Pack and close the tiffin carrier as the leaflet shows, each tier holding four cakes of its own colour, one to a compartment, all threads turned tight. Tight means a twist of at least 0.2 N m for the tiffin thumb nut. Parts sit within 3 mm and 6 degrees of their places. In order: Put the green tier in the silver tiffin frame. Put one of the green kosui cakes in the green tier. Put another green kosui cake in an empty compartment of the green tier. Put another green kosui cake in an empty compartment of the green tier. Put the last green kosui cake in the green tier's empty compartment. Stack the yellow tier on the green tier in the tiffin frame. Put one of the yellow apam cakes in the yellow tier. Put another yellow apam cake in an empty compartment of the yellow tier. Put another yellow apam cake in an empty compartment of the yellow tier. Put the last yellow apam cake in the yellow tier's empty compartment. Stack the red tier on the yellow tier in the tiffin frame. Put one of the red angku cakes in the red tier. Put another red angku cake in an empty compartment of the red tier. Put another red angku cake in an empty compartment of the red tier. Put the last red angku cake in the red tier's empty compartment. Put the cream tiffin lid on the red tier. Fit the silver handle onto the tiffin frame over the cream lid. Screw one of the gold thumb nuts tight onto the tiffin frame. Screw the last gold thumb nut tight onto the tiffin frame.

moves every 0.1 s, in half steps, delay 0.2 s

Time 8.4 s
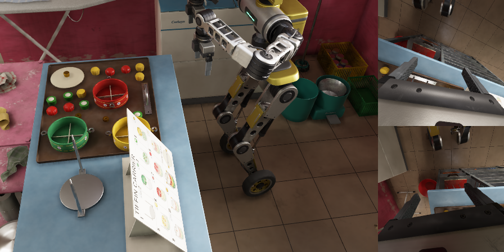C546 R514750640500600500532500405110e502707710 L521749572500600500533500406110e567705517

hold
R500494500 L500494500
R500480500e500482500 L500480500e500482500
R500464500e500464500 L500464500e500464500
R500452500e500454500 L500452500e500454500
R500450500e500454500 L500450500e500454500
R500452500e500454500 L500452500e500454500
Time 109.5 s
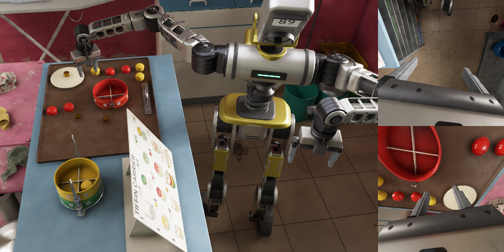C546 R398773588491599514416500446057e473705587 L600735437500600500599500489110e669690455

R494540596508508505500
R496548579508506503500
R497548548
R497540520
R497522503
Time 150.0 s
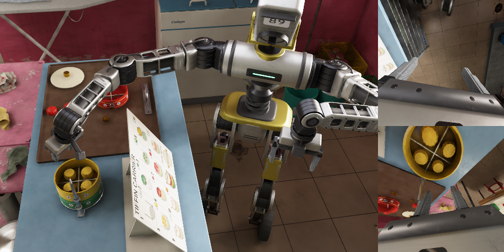C546 R402750457469593521442500418047e450705510 L585735434500600500597500474110e656690442

R454538592497498493500
R456540594495500491500
R462538596495500491500
R469536598495498491500
R481536601495498491500
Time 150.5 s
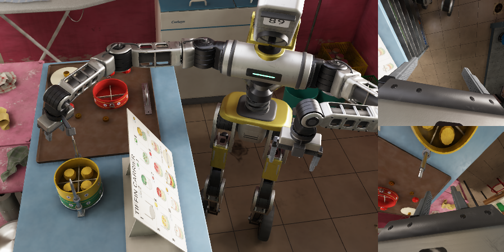C546 R392751478474595519443500418047e446706528 L585735435500600500597500474110e656691442

R494536603493500492500
R509532603493500492500
R522528603495498491500
R535526602495498491500
R542524600495500491500e538498601
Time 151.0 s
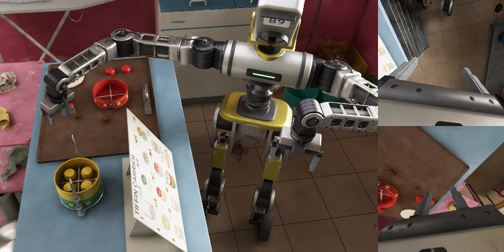C546 R388761505480597513444500417047e446708552 L585735435500600500597500474110e656691442

R548522599495500491500e545502596
R552520596494500489500e549502588
R552520596495498491500e555498582
R552522596495498491500e559498576
R552522598495500491500e564504572
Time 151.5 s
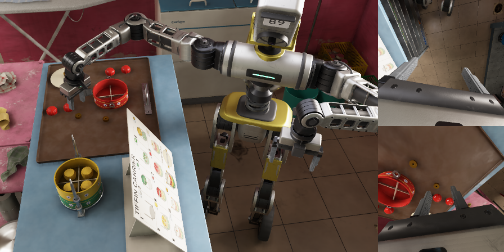C546 R400767531488599508444499417047e457707578 L585734435500600500597500474110e656691442

R552520596495500491500e567500564
R552520596496500491500e570502559
R552522596496498491500e566504550
R545532585495498491500e558506540
R539542573495500493500e549514528
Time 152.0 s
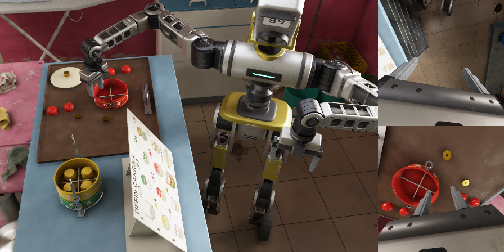C546 R414773557495600503445500416047e475707597 L585735435500600500597500474110e656691442

R523544545
R510538520
R502522506
R501508502
hold
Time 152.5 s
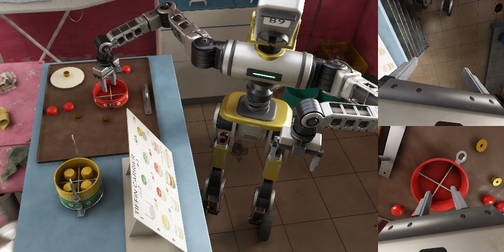C546 R422782573499600500446499416047e485710603 L585735435500600500597500474110e656690442

hold
R500512500
R500526500
R500542500
R500550500
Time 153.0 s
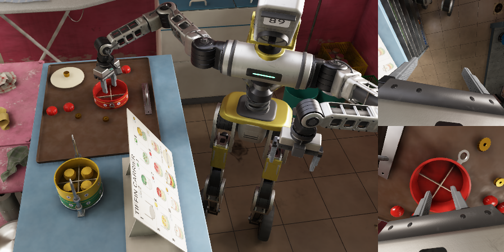C546 R422784573499600500446500416047e485711603 L585735435500600500597500474110e656690442

R499544498e486502492
R499530498e486496492
R501514502e495494498
hold
R500500500
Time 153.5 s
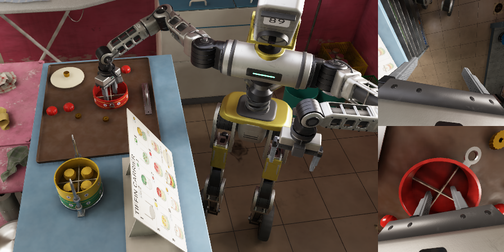C546 R422795573500600500446500416047e482712602 L585735435500600500597500474110e656690442

R500500500500500500460
R500500500500500500460
R500500500500500500460
R500500500500500500490
R500500500500500500490
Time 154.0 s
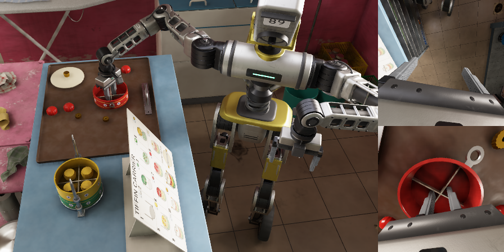C546 R422796573499600500446499416024e482712602 L585735435500600500597500474110e656691442

R500500500500500500490
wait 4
R500482500
R499462498
R500434494
R501414485e508470503
R498410462e494472496
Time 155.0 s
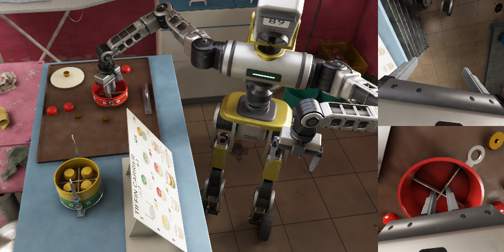C546 R422790573499600500445499416024e483710602 L585735435500600500597500474110e656691442

R495420436e481476488
R493432413e464482477
R493440404
R495444401
R493444402499502498500
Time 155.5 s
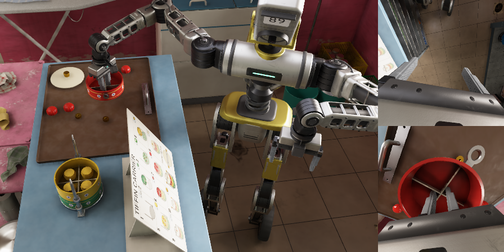C546 R421769557499600500445500416024e480703600 L585735435500600500597500474110e656690442

R493444402e446500454
R493444404
R493446402
R492448400
R491454398500502500500
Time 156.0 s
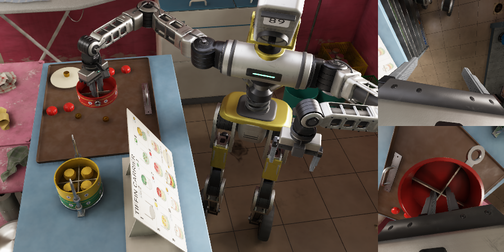C546 R419755532500600500445500417024e466701589 L585735435500600500597500474110e656690442

R492458396
R494466393
R493472391
R490480390
R492486390501502502500
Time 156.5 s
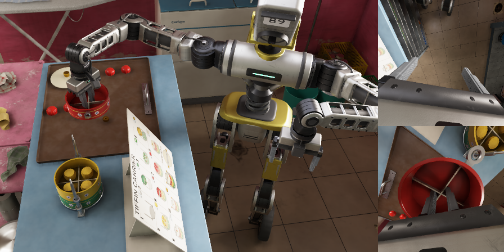C546 R417744504501600500444500417024e452703568 L585735435500600500597500474110e656690442

R492492390
R491496388
R491498388498500501500e500504387 Le500502500
R492498390
R492496394
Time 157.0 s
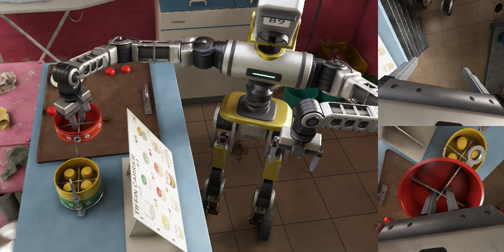C546 R415741474501600501443501418024e445709538 L585735435500600500597500474110e656690442

R493500402499502503500
R492498424
R494498451
R496498478
R497498493
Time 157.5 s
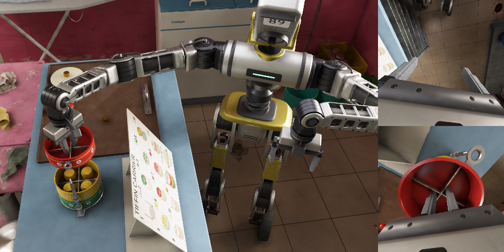C546 R413741450500600500442500419024e450706510 L585735434500600500597500474110e656691442

hold
hold
R500516500
R501534502
R499548503
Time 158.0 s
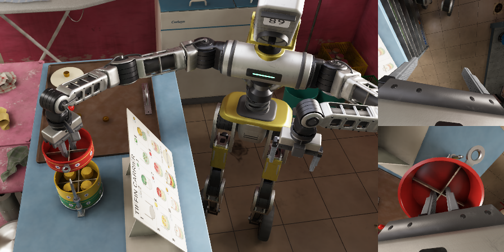C546 R413741448500600500442500418024e452705506 L585735435500600500597500474110e656691442

R500550500
R500548500
R500546500
R500546500
R500546500
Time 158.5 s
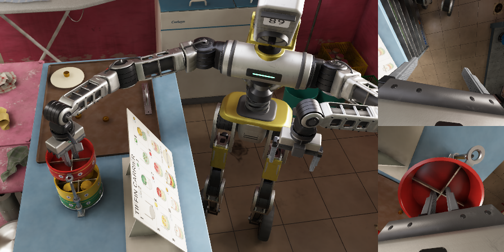C546 R413754448500600500442500419024e451710508 L585735435500600500597500474110e656691442

R501548502
R500550500
R500544500
R502530499
R502514499
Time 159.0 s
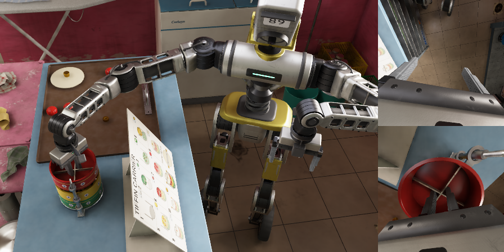C546 R413767448500600500442500419024e451716510 L585735435500600500597500474110e656691442

R502504499500500500514
R500500500
hold
hold
hold
hold
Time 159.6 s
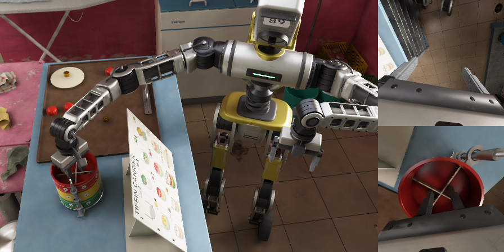C546 R413770448500600500442500419038e451717509 L585735435500600500597500474110e656691442

R500484500
R501466502
R505440513
R509426529
R516432560
R526450584500500500520
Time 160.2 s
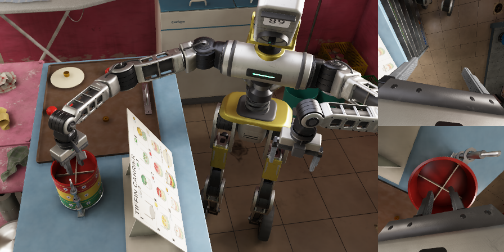C546 R414761450500600500442499419038e450715511 L585735434500600500597500474110e656691442

R530462600503510501500
R530466602503520501500
R527472605503526503500
R522480607505530502500
R516490609505532502500
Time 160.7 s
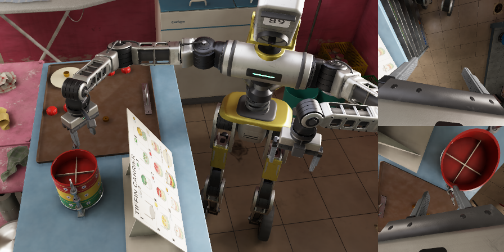C546 R420749473497600500435499424058e445711536 L585735435500600500597500474110e656691442

R512498611504532500500
R506506611504532500500
R502514611505532502500
R496522608505532502500e540478583
R494528607506530500500e544480575
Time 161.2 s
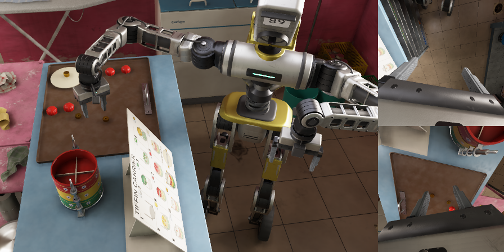C546 R424748502495600505416499446058e450703564 L585735435500600500597500474110e656691442

R491532606504530500500e548478570
R492532608505530502500e549478562
R491530606504530500500e546484553
R491532606506530500500e543488546
R491532606506530500500e544488541
